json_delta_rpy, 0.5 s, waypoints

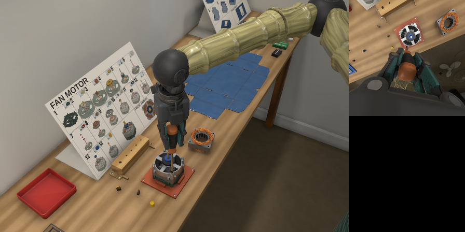R 607 -248 236, -1 -1 -100, -68 -73 1, 27. Camera 277 323 921, 36 -64 -68, -87 -50 0

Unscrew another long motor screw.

{"arm": {"position": {"x": -0.6, "y": 0.4, "z": -1.3}, "rotation": {"roll": -0.1, "pitch": 0.2, "yaw": 59.3}, "grip": 0.00}}
